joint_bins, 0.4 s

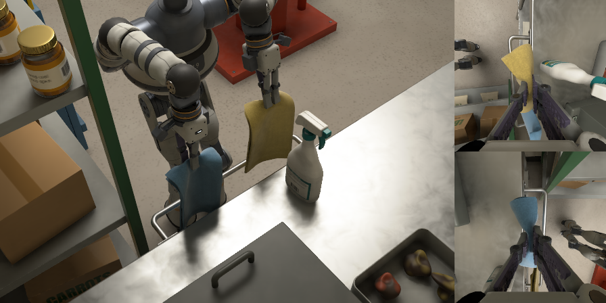R joints 152 12 18 49 -24 -90 -85, 501 -275 1077, 7 -5 -100, -100 0 -7, 9. L joints 141 -6 76 44 -62 -96 -41, 476 -23 1109, 27 0 -96, 96 1 27, 7. Torso joints 428. Camera 1198 -656 2027, -53 37 -76, 60 80 -3

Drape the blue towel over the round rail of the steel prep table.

119 134 123 171 126 160 137 10 93 129 118 132 137 135 127 9 128
